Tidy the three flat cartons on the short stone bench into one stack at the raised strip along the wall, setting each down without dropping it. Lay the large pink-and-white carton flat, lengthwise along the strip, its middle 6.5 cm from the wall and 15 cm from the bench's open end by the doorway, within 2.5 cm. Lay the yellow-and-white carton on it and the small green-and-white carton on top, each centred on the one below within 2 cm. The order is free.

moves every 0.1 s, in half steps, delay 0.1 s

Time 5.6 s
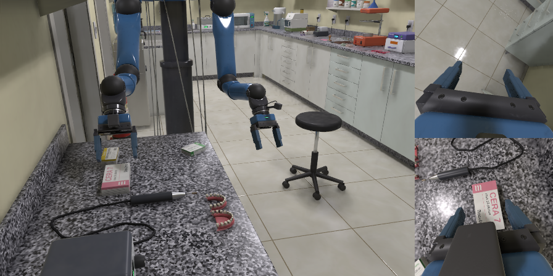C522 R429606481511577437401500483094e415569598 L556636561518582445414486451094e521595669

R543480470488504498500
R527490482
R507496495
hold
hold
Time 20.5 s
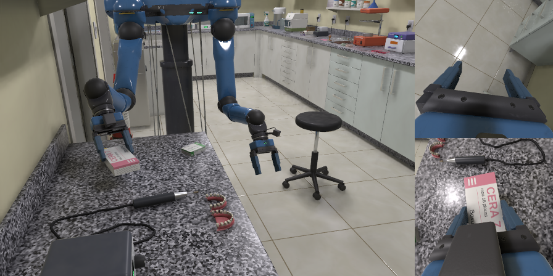C522 R426607488533574442413500451074e409592594 L556664561518582445414486451094e521623669

R422492573500520500500
R424498573500520500500
R421504575500520500500
R421508575500520500500
R424510573500518500500
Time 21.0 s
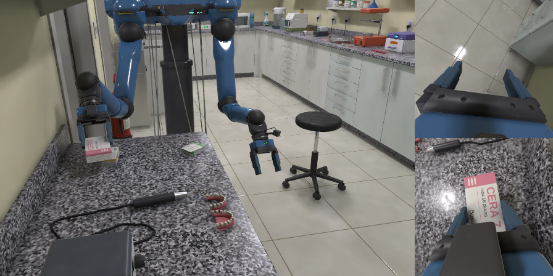C522 R404606508521574436405500468074e403606609 L556664561518582445414486451094e521623669

R426516569500516500500
R431520566500514500500
R440522557500512500500
R455522544500508500500
R469516530
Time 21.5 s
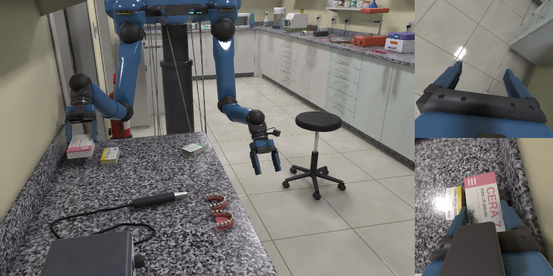C522 R386611525513574434402500481074e399614624 L556664561518582445414486451094e521623669

R486508514
hold
hold
hold
R496510499
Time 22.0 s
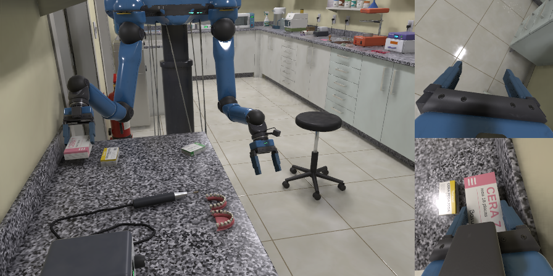C522 R383613528512574434402500482074e398616628 L556664561518582445414486450094e521623669

R490522498
R492526501
R494522501
R498516502
R500510500
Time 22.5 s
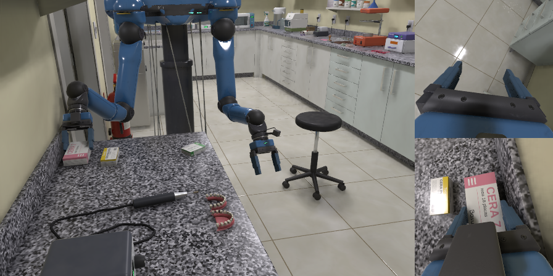C522 R382619527512574434402500482074e398617630 L556664561518582445414486451094e521623669

R500506500
hold
hold
R500502502500500500512
hold
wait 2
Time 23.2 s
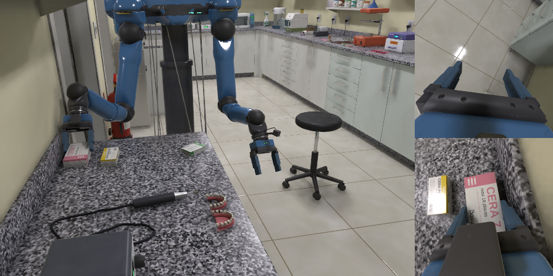C522 R382620528512575434402500482082e398617631 L556664561518582445414486451094e521623669

hold
hold
R502486500
R500462500
R514446500
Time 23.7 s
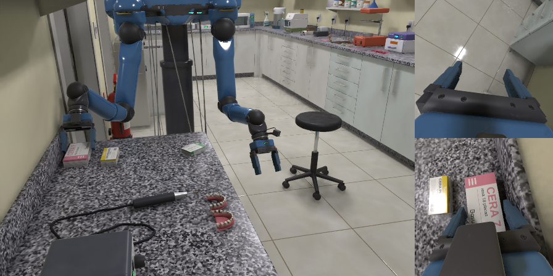C522 R382617528512574434402500482086e398616629 L556664561518582445414486451094e521623669

R540444500504502501500
R565454498508504501500
R582468497512504502500
R586486495514504502500
R580496492512504502500
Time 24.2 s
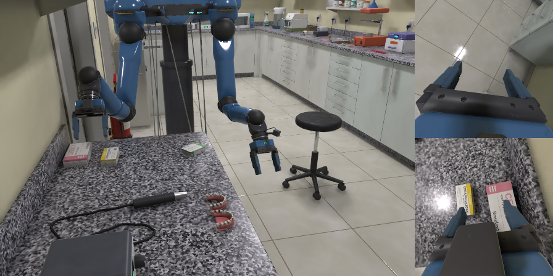C522 R397607527509579439401500484086e402614623 L556664561518582445414486450094e521623669

R564506490510502502500
R549512487506502501500
R530512489
hold
hold
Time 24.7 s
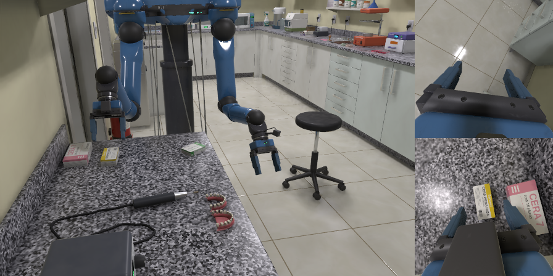C522 R411609524507582444401499487086e409612618 L556664561518582445414486451094e521623669

R500500502
hold
R501510494500500500488
R503530482
R504546476
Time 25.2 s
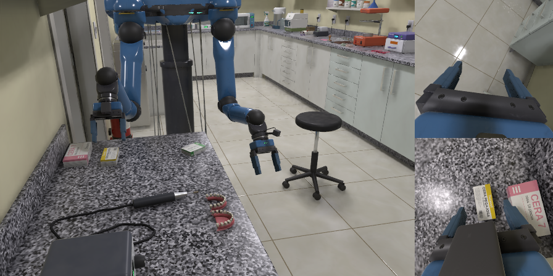C522 R411612523507582444401499487086e409612619 L556664561518582445414486451094e521623669

R504546476
R503538482
R502528488
R501518494
R500508498
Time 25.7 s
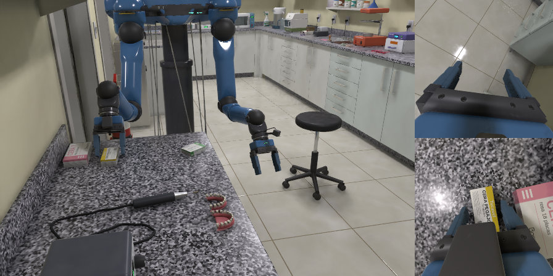C522 R412621518507582444401499487074e409613620 L556664561518582445414486451094e521623669

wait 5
R498498500
hold
R500498500
hold
hold
R500500500500500500460
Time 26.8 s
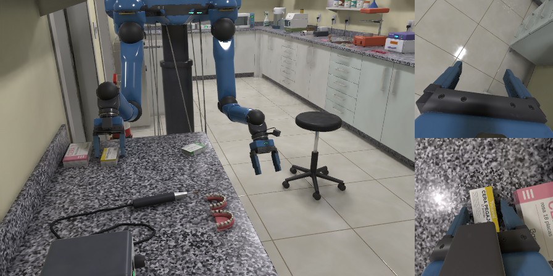C522 R412622518507582444401499487074e409613620 L556664561518582445414486451094e521623669

R500500500500500498460
R500498500500500500460
hold
R500500500500500500460
R500500500500500500460
R500500502500500500490
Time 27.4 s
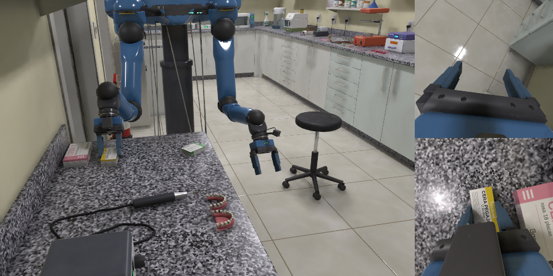C522 R412621518507582444401500487049e409613620 L556664561518582445414486451094e521623669

R500500502500500500490
R498490502500500500490
R496474501
R485456504500498500500
R469442507
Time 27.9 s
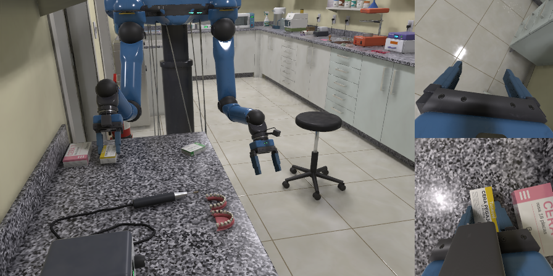C522 R410616519507582444401499486048e408612618 L556664561518582445414486451094e521623669

R448442512500496500500
R429454515500496500500
R422472518500496498500
R424486518500496500500
R435498516
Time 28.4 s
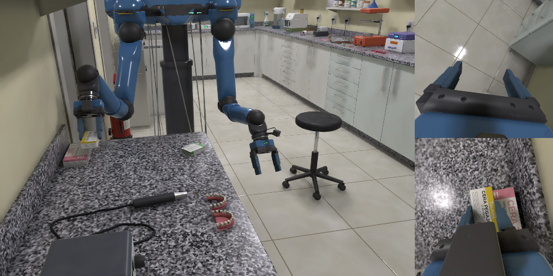C522 R394606522510582444401500483048e402609615 L556664561518582445414486451094e521623669

R448508512
R467508507
R485504504
hold
hold
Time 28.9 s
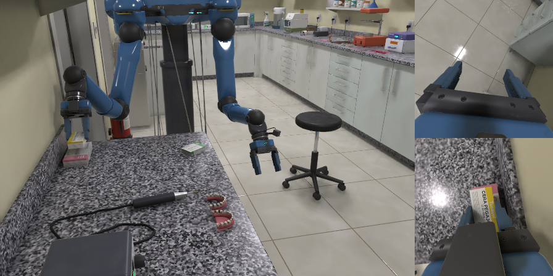C522 R384608524510582444402500482048e396610616 L556664561518582445414486451094e521623669

hold
R496510499
R492524499
R492528499
R494522499
R496516501
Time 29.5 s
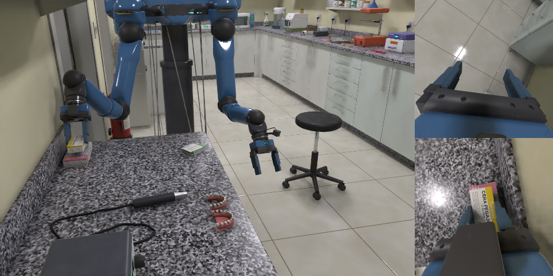C522 R383612524510582444402500482048e396611618 L556664561518582445414486451094e521623669

R498512502
R500506500
R500502500
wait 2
R500502500500498500526
hold
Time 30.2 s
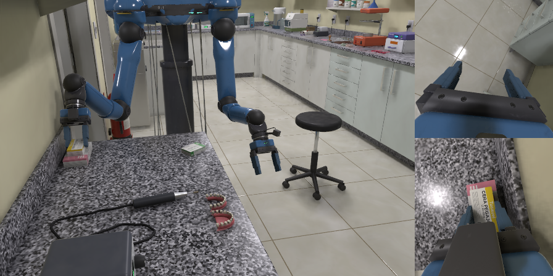C522 R382614524510582444402500482048e397611620 L556664561518582445414486451094e521623669

hold
hold
hold
hold
R500484500
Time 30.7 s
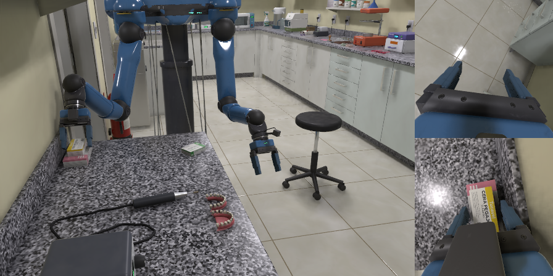C522 R382615524510582444402500482074e396612620 L556664561518582445414486451094e521623669

R500456500
R524448504500504500500
R564462508500510500500
R592478508498516500500
R602486510498522500500
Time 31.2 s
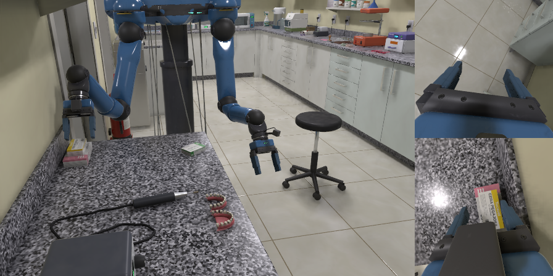C522 R388606525508582444401500485074e399610616 L556663561518582445414486450094e521623669

R603492512498526500500
R602494510496528499500
R600496510496530499500
R597498511496532499500
R599500512496532499500
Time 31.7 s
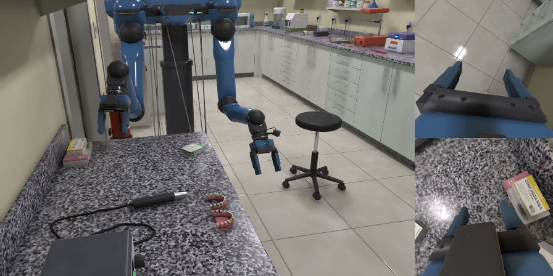C522 R416604528494580441401500510074e415612619 L556664561518582445414486450094e521623669

R599502512496532501500
R599502512498534502500
R599502512498534502500
R600502510496532501500
R599504512496530501500
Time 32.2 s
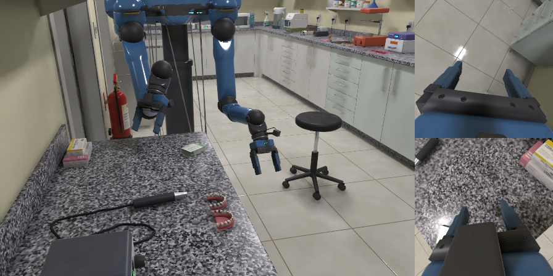C522 R444604531474578444409499541074e432609619 L556664561518582445414486450094e521623669

R601506512496530501500
R601508512498528502500
R597508511498524500500
R590508510498522500500
R577510510500516500500
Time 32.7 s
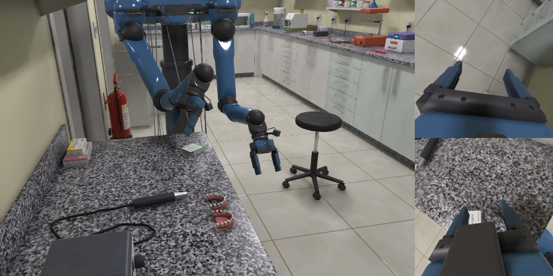C522 R471606534458576450424500565074e450600616 L556664561518582445414486450094e521623669

R562510508500508500500
R540508504500504500500
R518504503
hold
hold
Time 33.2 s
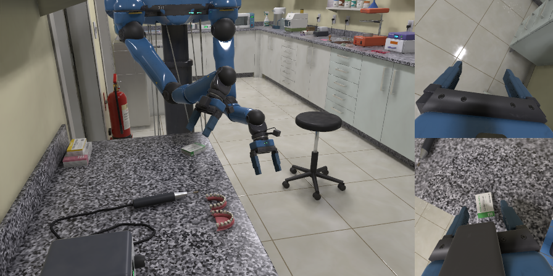C522 R486608536453575454430499572074e460592615 L556664561518582445414486451094e521623669

hold
R493520491
R486542484
R480548483
R482542485
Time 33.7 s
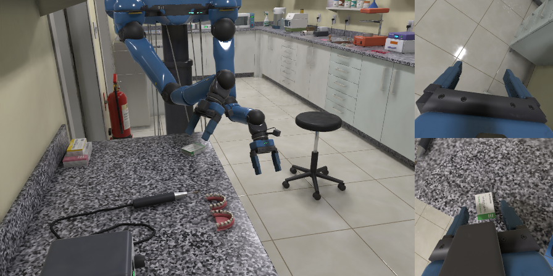C522 R484613534453575454430499571074e458593615 L556664561518582445414486451094e521623669

R489534490
R493526493
R496514497
hold
hold
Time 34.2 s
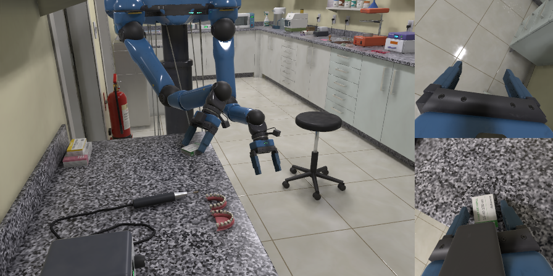C522 R481622531453575454430499571074e456595615 L556664561518582445414486451094e521623669

hold
R500498500498502500460
R500498500498502500460
R500500500500500500460
hold
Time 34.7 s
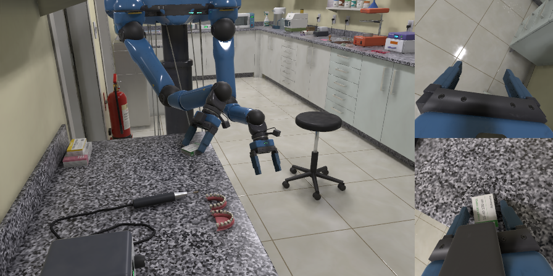C522 R481621531453575454430500572066e456595615 L556664561518582445414486451094e521623669

R500500500500500500460
R500498500500500500490
R496488499500500500490
R490472500500498500490
R472456498500494500490
